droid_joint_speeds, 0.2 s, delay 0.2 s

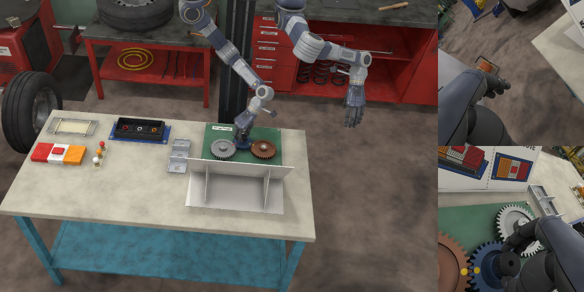R joints 77 -37 -107 63 -74 -81 98, 341 76 75, 1 0 -100, 66 -75 1, 26, tips 7 25 123, 25 65 125, 6 67 125, -10 43 56, -22 42 50. L joints 16 97 112 101 -60 -85 -123, 356 501 286, 0 0 -100, -100 0 0, 96, tips 15 12 123, 21 -106 124, 4 -106 125, -13 -107 122, -28 -104 102. Torso joints 749. Base. Camera 1663 49 1416, -68 -4 -73, -11 99 4

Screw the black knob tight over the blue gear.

[0.02, -0.01, -0.01, -0.01, -0.01, 0.00, 0.00, 0.74, -0.055, -0.087, 0.022, 0.011, 0.055, 0.017, 0.004, 0.055, 0.020, 0.000, 0.000, 0.000, 0.000, 0.000, 0.000, 0.00, 0.00, 0.00, -0.01, 0.00, 0.01, 0.01, 0.00, 0.000, 0.000, 0.000, 0.000, 0.000, 0.000, 0.000, 0.000, 0.000, 0.000, 0.000, 0.000, 0.000, 0.000, 0.000, 0.000, 0.000, 0.000, 0.00]
